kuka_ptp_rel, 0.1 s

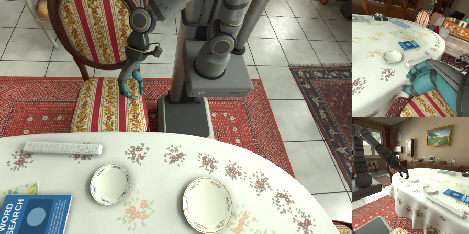R joints 98 -3 25 128 50 38 -35, 271 -311 186, 36 32 -88, 46 -88 -14, 18, tips 13 24 104, 18 55 105, 3 55 105. Torso joints 489. Camera 613 -263 703, -44 13 -89, 7 99 11

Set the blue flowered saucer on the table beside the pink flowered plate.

PTP_REL {A1 -1.95, A2 1.58, A3 1.90, A4 -0.28, A5 -3.80, A6 -5.74, A7 2.96}
GRIP(19.5)
